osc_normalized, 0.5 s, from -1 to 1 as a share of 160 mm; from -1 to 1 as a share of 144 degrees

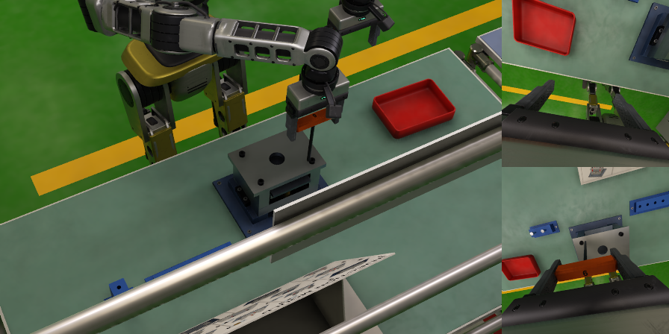R 544 -18 1189, 0 0 -100, -10 -99 0, 89. L 370 221 1134, 0 0 -100, -11 -99 0, 110. Base. Camera 1295 -699 2374, -49 35 -80, 56 83 2

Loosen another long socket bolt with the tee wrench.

[-0.023, 0.072, -0.043, 0.000, 0.000, 0.000, -0.44, 0.000, 0.000, 0.000, 0.000, 0.000, 0.000, -1.00, 0.000, 0.000, 0.000]
